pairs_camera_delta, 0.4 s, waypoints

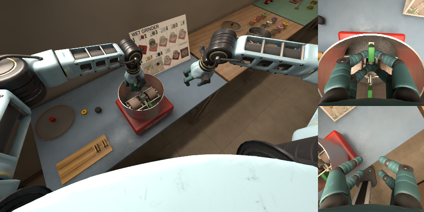R 158 -117 546, -6 20 98, 100 0 6, 34, tips 18 -25 131, 19 25 131, -19 25 131, -19 -25 131. L -117 -99 621, -7 40 91, 78 -54 30, 9, tips 19 13 131, 19 -12 131, -19 -4 130, -19 7 130. Base. Camera 676, 0 -48 -88

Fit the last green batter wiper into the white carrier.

R: position x=+0 y=+0 z=+0 grip=+1 thumb thumb_x=+0 thumb_y=+0 thumb_z=+0 index index_x=+0 index_y=+0 index_z=+0 middle middle_x=+0 middle_y=+0 middle_z=+0 ring ring_x=+0 ring_y=+0 ring_z=+0 | L: position x=+1 y=+6 z=+11 rotation rx=+0.0 ry=+0.1 rz=+0.0 grip=-9 thumb thumb_x=+0 thumb_y=-10 thumb_z=-4 index index_x=+0 index_y=+17 index_z=-8 middle middle_x=+0 middle_y=+14 middle_z=-8 ring ring_x=+0 ring_y=-14 ring_z=-7 | base forward=+0 left=+0 turn_left=+0.0
